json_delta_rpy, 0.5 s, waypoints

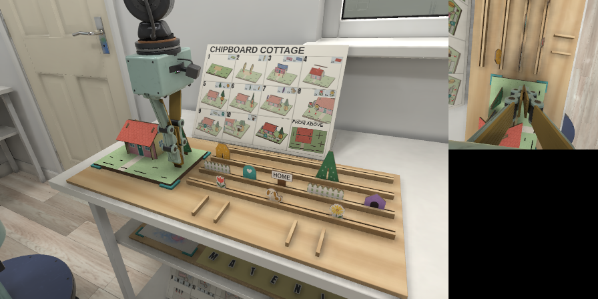R 368 -565 61, 0 1 -100, -100 0 0, 2. Base. Camera -94 -961 382, 77 43 -47, 46 -89 -6

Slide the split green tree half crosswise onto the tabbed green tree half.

{"arm": {"position": {"x": 0.0, "y": 0.0, "z": 38.7}, "rotation": {"roll": -0.2, "pitch": 0.3, "yaw": 0.1}, "grip": 0.10}, "base": {"forward": -0.1, "left": -0.2, "turn_left": 0.0}}
